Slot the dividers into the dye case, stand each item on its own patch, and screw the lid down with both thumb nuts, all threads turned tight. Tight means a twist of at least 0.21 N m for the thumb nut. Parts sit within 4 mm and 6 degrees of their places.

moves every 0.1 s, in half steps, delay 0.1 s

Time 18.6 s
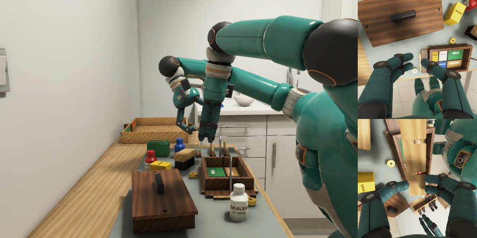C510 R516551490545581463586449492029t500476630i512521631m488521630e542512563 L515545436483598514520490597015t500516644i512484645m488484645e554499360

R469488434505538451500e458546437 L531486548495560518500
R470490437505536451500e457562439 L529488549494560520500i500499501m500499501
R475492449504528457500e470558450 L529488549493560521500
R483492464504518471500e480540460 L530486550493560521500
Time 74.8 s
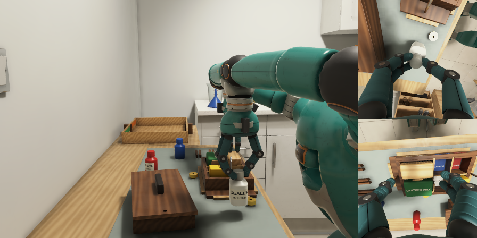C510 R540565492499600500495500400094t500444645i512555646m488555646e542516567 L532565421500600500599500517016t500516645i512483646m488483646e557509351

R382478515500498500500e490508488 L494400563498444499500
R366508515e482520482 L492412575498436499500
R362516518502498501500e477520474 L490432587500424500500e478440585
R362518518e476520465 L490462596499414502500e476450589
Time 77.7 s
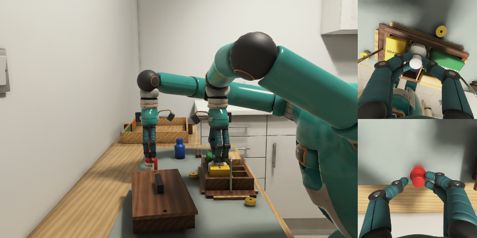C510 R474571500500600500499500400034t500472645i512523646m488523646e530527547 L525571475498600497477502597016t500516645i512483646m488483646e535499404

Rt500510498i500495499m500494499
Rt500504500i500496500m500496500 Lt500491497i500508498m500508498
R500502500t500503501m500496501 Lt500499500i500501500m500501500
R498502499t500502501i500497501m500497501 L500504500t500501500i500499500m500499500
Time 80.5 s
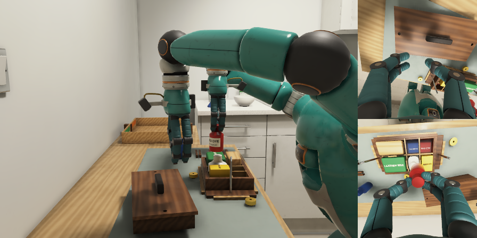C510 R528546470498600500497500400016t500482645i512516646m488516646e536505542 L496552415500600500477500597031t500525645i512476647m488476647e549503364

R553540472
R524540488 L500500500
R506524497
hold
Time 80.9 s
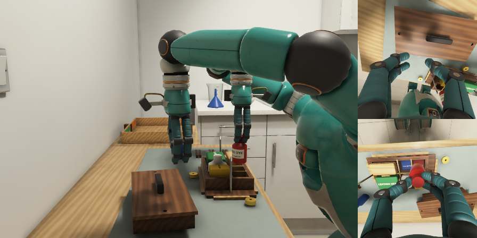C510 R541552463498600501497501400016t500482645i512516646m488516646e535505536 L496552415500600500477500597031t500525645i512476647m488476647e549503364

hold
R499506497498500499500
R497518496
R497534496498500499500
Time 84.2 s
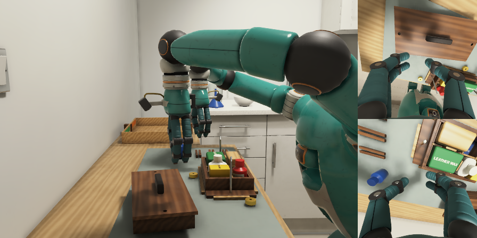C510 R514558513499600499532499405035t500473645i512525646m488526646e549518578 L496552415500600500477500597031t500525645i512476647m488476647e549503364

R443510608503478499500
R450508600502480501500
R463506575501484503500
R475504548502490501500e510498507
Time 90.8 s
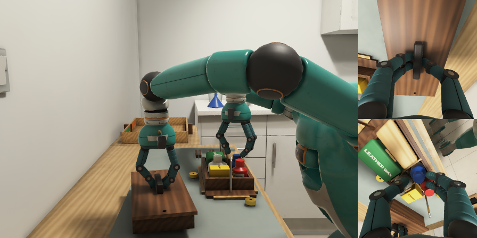C510 R541566475500600497584499446035t500474645i512525647m488526647e534517550 L484574429500600500401500485012t500515645i512486647m488486646e537506379

R434470592502500501500 L508426511t500476487i500521490m500520491
R429478601 L520410522500502500500e517458516
R425482603 L540400539500504500500
R425482605502500501500e539502559 L558398558500506500500
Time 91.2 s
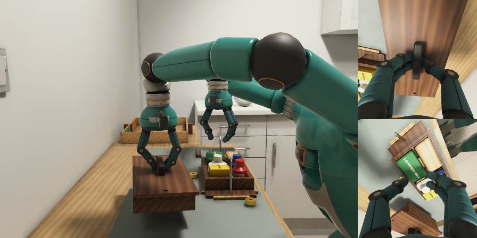C510 R530558490500600498584499446037t500473645i512526647m488526647e540518565 L485563431500600500401500485010t500513644i512487646m488486646e540500381

R425482605 L567404569500508500500
R425482603504500502500 L574412575500508500500
R428484598e526492527 L582432581498508499500e512468538
R434484592e524484519 L589452588500508500500e505476541
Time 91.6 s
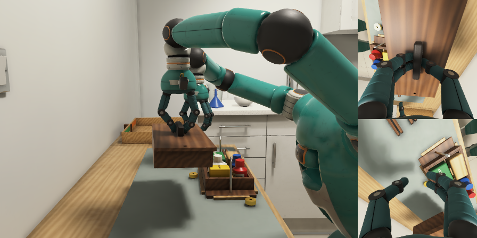C510 R511554515500600499584499446037t500473645i512526647m488526647e548519576 L499540445499600500401499490010t500513644i512487646m488486646e544490387

R449488571e514490512 L592476591500510500500e496490543
R467492546502498501500 L596492596500510500500e494492551
R484496521 L595506595501510498500e487500559
L589518589501508498500e487506559
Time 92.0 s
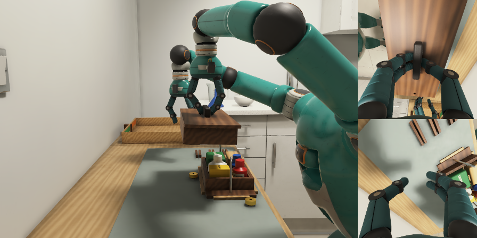C510 R500551530500600499584500446037t500473645i512526647m488526647e551517579 L519534465499600499400499497010t500513644i512487646m488486646e544487397

L560558561501506498500e483516541
L530592529
L507588508
L500560500
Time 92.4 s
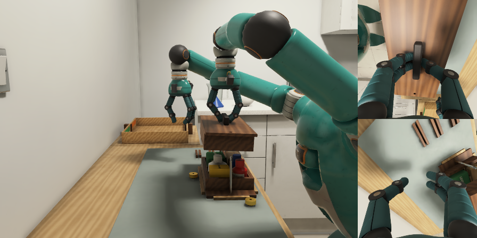C510 R500551531500600499585500447037t500473645i512526647m488526647e551517579 L532542479499600500400499501010t500513644i512487646m488486646e541490405

L500528500
hold
hold
hold
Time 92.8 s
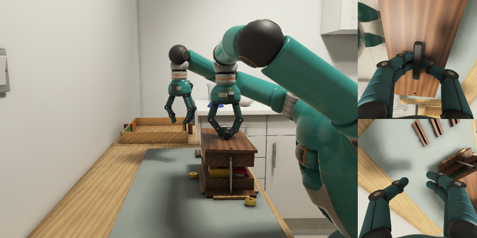C510 R500551531499600500585500447037t500473645i512526647m488526647e551517579 L532554479500600500400500501010t500513644i512487646m488486646e538493405

L498506499500500496500
L497514501499500493500
L497516501
L500512500
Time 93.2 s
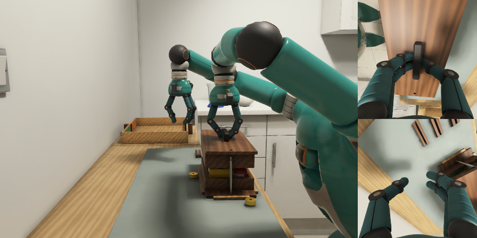C510 R500551531499600500585500447037t500473645i512526647m488526647e551517579 L532555479502600500400502501010t500513644i512487646m488486646e537494405

L503510499
L500510500
L500514500
L500520500
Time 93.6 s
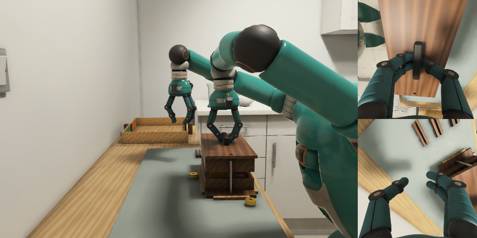C510 R500551531499600500585500447037t500473645i512526647m488526647e551517579 L532558479503600500400503501010t500513644i512487646m488486646e537496406

L500520500
L500518500
L500510500
hold
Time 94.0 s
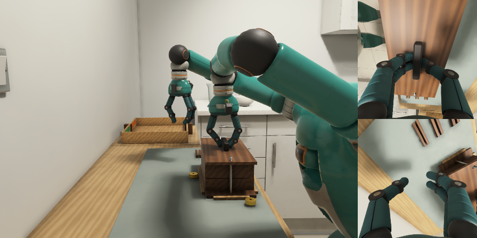C510 R500551531499600500585500447037t500473645i512526647m488526647e551517579 L532562479503600500400503501010t500513644i512487646m488486646e535497406

hold
L500504500t500488495i500511496m500510496
Lt500501500i500501500m500501500
L500502500t500501500i500499500m500499500
L500500500t500502500i500497500m500497500
Lt500503500i500496500m500496500
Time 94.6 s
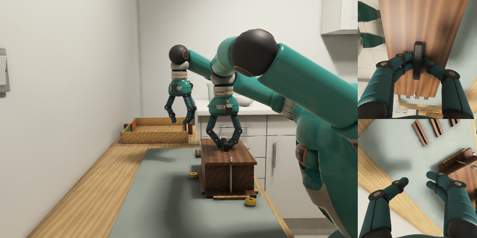C510 R500551531499600500585500447037t500473645i512526647m488526647e551517579 L532563479503600500400503501013t500516645i512486647m488485646e535497406

L500494500t500508500i500491500m500492500
L501474498t500511500i500490500m500491500
R500500496500502500500 L501456494t500508500m500492500
R504504480502514501500 L508452468
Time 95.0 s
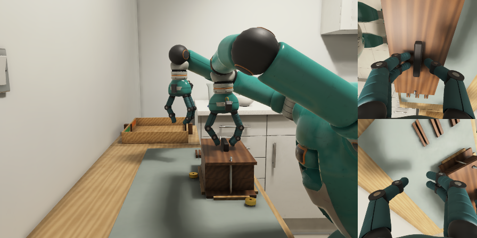C510 R500551531499600500585500447037t500473645i512526647m488526647e551517579 L532560479503600500400503502028t500523645i512478647m488478646e536497406

R509508457502528501500 L513460437
R516512427500548500500 L519478404e527486406
R520516402500566500500 L522496385501502503500
R525520384500576500500 L526510378
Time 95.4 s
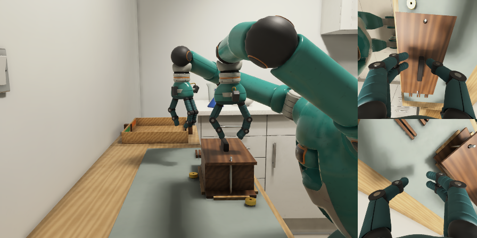C510 R502553520499600500567501426037t500473645i512526647m488526647e548517576 L535552464502600500400502501036t500527645i512474647m488474646e540493393

R527522379499582502500e463486438 L525520380499500502500
R527520383499580502500e466482432 L523534388499500502500
R523522397498572499500e469488434 L520550402
R515532429498550499500 L513576441497500501500
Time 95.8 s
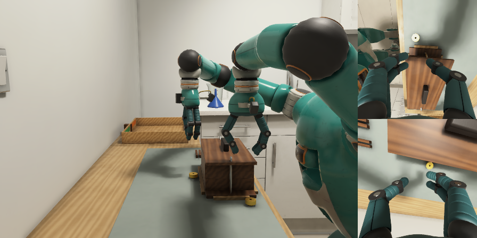C510 R507557497498600501523501403037t500473645i512526647m488526647e540514562 L540557442500600501400500502036t500527645i512474647m488473646e549498367

R508540463498528499500 L504594480e491530486
R504528488497512501500 L500578500
L498550504
R500500500500500500500 L500526500
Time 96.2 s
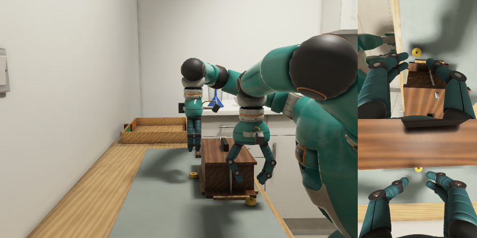C510 R509564487499600500497500400037t500473645i512526647m488527647e537515556 L542575434500600500400500502036t500527645i512474647m488473646e550504361

hold
hold
hold
R499518502
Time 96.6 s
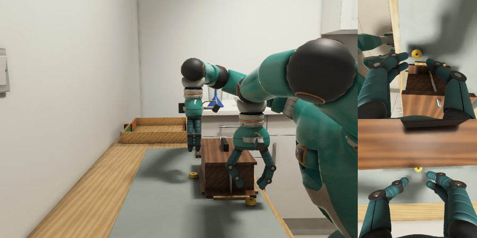C510 R509563487499600500498500400037t500473645i512526647m488527647e537515556 L542577434500600500400500502036t500527645i512474647m488473646e549506361

R498538499
R498560499501502498500
R498572499
R498572499
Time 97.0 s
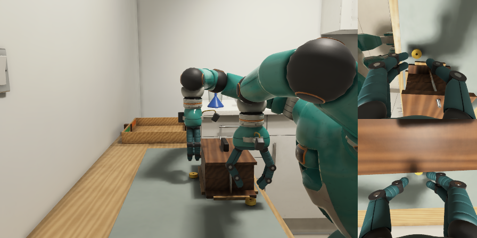C510 R509573487500600500497500400037t500473645i512526647m488527647e536519556 L542577434500600500400500502036t500527645i512474647m488473646e549506361

R500562500
R500548500e496520503
R500532500e499508502
R501516498
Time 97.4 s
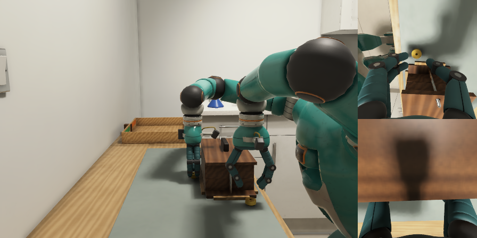C510 R509584487500600500497500400037t500473645i512526647m488527647e534525557 L541577434500600500400500502036t500527645i512474647m488473646e549506361

hold
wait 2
Rt500505500i500495500m500494499
R501502498
Ri500495500m500494500
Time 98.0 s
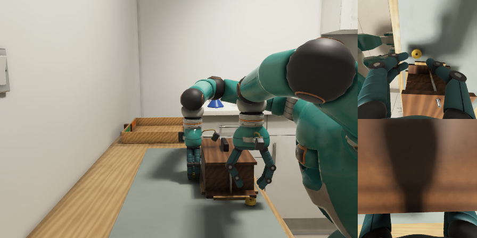C510 R509586487499600500497500400035t500474645i512525647m488526647e534526557 L541577434500600500400500502036t500527645i512474647m488473646e549506361

R500502500t500505500i500495500m500495500
Ri500495500m500496500
Rt500504500i500495500m500495500
Rt500499500i500495500m500498500
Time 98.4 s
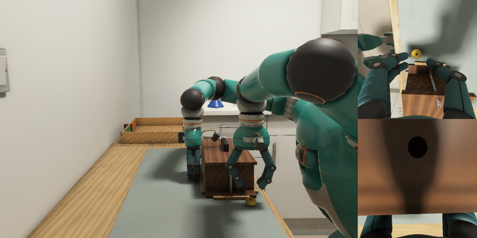C510 R509586486499600500497500400024t500479645i512521647m488520647e534526557 L541577434500600500400500502036t500527645i512474647m488473646e549506361

Rt500499500i500495500m500501500
Rt500505499i500497499m500497499
R500496500t500514495i500492497m500490497
R500478500t500521491i500487494m500484494
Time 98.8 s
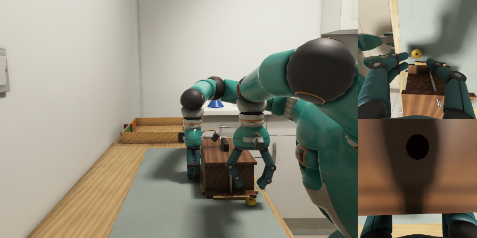C510 R509586487499600500497500400021t500480646i512517647m488518647e534526557 L541577434500600500400500502036t500527645i512474647m488473646e549506361

R500456500t500515494i500488495m500488496
R500432500t500513495i500489496
R498414499t500514495i500488496
R498394499t500516493i500487495m500487495e513448493
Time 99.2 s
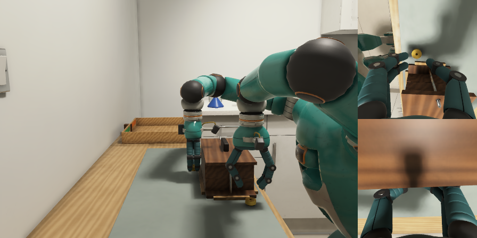C510 R509578487499600500497500400017t500483645i512517646m488516646e535522556 L542577434500600500400500502036t500527645i512474647m488473646e549506361

R501382503500492500500t500519492i500485494m500485494e515444490
R513392514500464500500t500519491m500484494e517456502
R525416525500432500500e518472516
R532444533500412500500e517488527
